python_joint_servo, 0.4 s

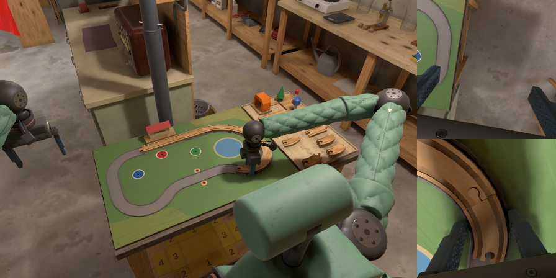R joints 112 57 -114 133 94 -78 -2, 562 -223 28, 0 0 -100, -96 27 0, 53. L joints 139 70 -110 107 113 -110 38, 618 485 362, 0 0 -100, -1 100 0, 110. Torso joints 445. Base. Camera -121 265 965, 67 -29 -68, -41 -91 -2
right.servo_j([1.951, 1.000, -1.992, 2.320, 1.647, -1.361, -0.032])
right.gripper.move(0.053)
left.servo_j([2.418, 1.227, -1.917, 1.861, 1.971, -1.921, 0.667])
left.gripper.move(0.110)
torso.move(0.445)
base.move(0.000, 0.000, 0.000)

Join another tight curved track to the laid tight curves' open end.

right.servo_j([1.986, 1.004, -1.995, 2.323, 1.677, -1.371, -0.039])
right.gripper.move(0.054)
left.servo_j([2.419, 1.227, -1.916, 1.860, 1.972, -1.923, 0.667])
